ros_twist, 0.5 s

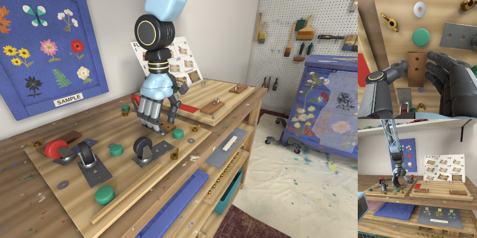R 643 -109 32, 1 0 -100, 24 97 0, 44, tips 0 -35 175, 30 32 177, 0 32 177, -30 32 178. Base. Camera 357 304 321, 42 -77 -48, -89 -46 -4

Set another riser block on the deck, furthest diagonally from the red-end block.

twist: {linear: {x: 0.004, y: -0.084, z: 0.059}, angular: {x: 0.00, y: 0.00, z: -0.27}}
gripper: {position: 0.029}
thumb: {thumb_x: 0.000, thumb_y: 0.000, thumb_z: 0.000}
index: {index_x: 0.000, index_y: 0.000, index_z: 0.000}
middle: {middle_x: 0.000, middle_y: 0.000, middle_z: 0.000}
ring: {ring_x: 0.000, ring_y: 0.000, ring_z: 0.000}
cmd_vel: {linear: {x: 0.000, y: 0.000}, angular: {z: 0.000}}
